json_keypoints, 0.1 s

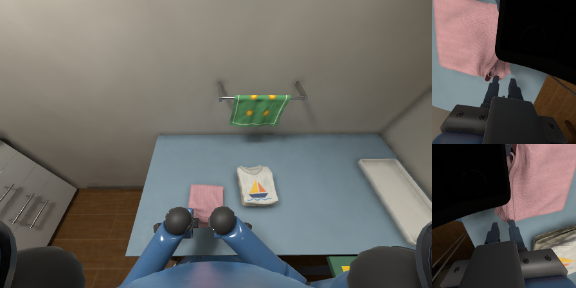R 274 -18 62, 17 0 -98, 98 1 17, 24. L 274 107 62, 18 0 -98, -98 0 -18, 24. Base. Head 0 52. Camera 106 0 801, 62 0 -78, 0 -100 0
{"right": {"points": [253.1, -18.4, 180.5, 252.5, -18.4, 58.5, 295.5, -18.1, 66.2]}, "left": {"points": [252.4, 107.4, 180.3, 252.2, 106.9, 58.3, 295.1, 106.9, 66.0]}, "base": [0.0, 0.0, 0.000], "head": [0.001, 0.901]}

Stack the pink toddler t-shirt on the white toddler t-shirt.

{"right": {"points": [259.2, -18.2, 190.4, 258.7, -18.4, 68.4, 301.7, -18.2, 76.0]}, "left": {"points": [258.1, 107.3, 190.2, 258.0, 106.9, 68.3, 300.9, 106.9, 76.0]}, "base": [0.1, -0.1, 0.000], "head": [0.001, 0.904]}
